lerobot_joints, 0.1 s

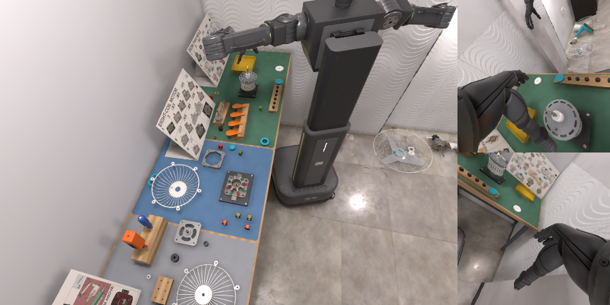R joints 11 77 -33 127 76 -45 -15, 382 -241 212, 0 0 -100, 58 82 0, 81, tips 13 -10 103, 18 89 104, 3 90 105, -11 90 102, -24 88 86. L joints 79 105 -104 124 116 -45 -61, 309 342 239, -3 -5 -100, -48 88 -3, 81, tips 13 27 93, 18 -105 94, 4 -106 94, -11 -107 92, -25 -102 74. Torso joints 863. Base. Camera -930 515 1127, 57 1 -82, -12 -99 -9
{"right_j1.pos": 11.1, "right_j2.pos": 77.0, "right_j3.pos": -32.8, "right_j4.pos": 126.9, "right_j5.pos": 76.2, "right_j6.pos": -45.3, "right_j7.pos": -15.4, "right_grip.pos": 100, "right_thumb_x.pos": 12.6, "right_thumb_y.pos": -10.4, "right_thumb_z.pos": 103.3, "right_index_x.pos": 17.7, "right_index_y.pos": 89.0, "right_index_z.pos": 104.3, "right_middle_x.pos": 3.3, "right_middle_y.pos": 89.6, "right_middle_z.pos": 105.3, "right_ring_x.pos": -10.5, "right_ring_y.pos": 89.9, "right_ring_z.pos": 102.2, "right_little_x.pos": -23.7, "right_little_y.pos": 87.9, "right_little_z.pos": 85.7, "left_j1.pos": 79.2, "left_j2.pos": 104.9, "left_j3.pos": -104.2, "left_j4.pos": 124.3, "left_j5.pos": 116.1, "left_j6.pos": -44.7, "left_j7.pos": -61.1, "left_grip.pos": 100, "left_thumb_x.pos": 12.6, "left_thumb_y.pos": 27.2, "left_thumb_z.pos": 92.9, "left_index_x.pos": 17.6, "left_index_y.pos": -104.7, "left_index_z.pos": 93.6, "left_middle_x.pos": 3.6, "left_middle_y.pos": -105.5, "left_middle_z.pos": 94.4, "left_ring_x.pos": -10.9, "left_ring_y.pos": -106.5, "left_ring_z.pos": 91.6, "left_little_x.pos": -24.9, "left_little_y.pos": -102.0, "left_little_z.pos": 73.8, "t1.pos": 862.9, "forward.pos": 0.0, "left.pos": 0.0, "turn_left.pos": 0.0}

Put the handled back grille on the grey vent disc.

{"right_j1.pos": 11.0, "right_j2.pos": 77.1, "right_j3.pos": -32.7, "right_j4.pos": 127.0, "right_j5.pos": 76.1, "right_j6.pos": -45.2, "right_j7.pos": -15.3, "right_grip.pos": 100, "right_thumb_x.pos": 12.5, "right_thumb_y.pos": -10.3, "right_thumb_z.pos": 103.3, "right_index_x.pos": 17.8, "right_index_y.pos": 89.0, "right_index_z.pos": 104.3, "right_middle_x.pos": 3.3, "right_middle_y.pos": 89.6, "right_middle_z.pos": 105.3, "right_ring_x.pos": -10.6, "right_ring_y.pos": 89.9, "right_ring_z.pos": 102.2, "right_little_x.pos": -23.7, "right_little_y.pos": 87.8, "right_little_z.pos": 85.8, "left_j1.pos": 79.2, "left_j2.pos": 104.9, "left_j3.pos": -104.2, "left_j4.pos": 124.4, "left_j5.pos": 116.1, "left_j6.pos": -44.7, "left_j7.pos": -61.2, "left_grip.pos": 100, "left_thumb_x.pos": 12.1, "left_thumb_y.pos": 28.0, "left_thumb_z.pos": 91.9, "left_index_x.pos": 17.5, "left_index_y.pos": -104.6, "left_index_z.pos": 93.6, "left_middle_x.pos": 3.6, "left_middle_y.pos": -105.4, "left_middle_z.pos": 94.5, "left_ring_x.pos": -10.9, "left_ring_y.pos": -105.9, "left_ring_z.pos": 91.9, "left_little_x.pos": -25.0, "left_little_y.pos": -102.1, "left_little_z.pos": 73.8, "t1.pos": 862.9, "forward.pos": -1.4, "left.pos": 0.1, "turn_left.pos": 0.2}
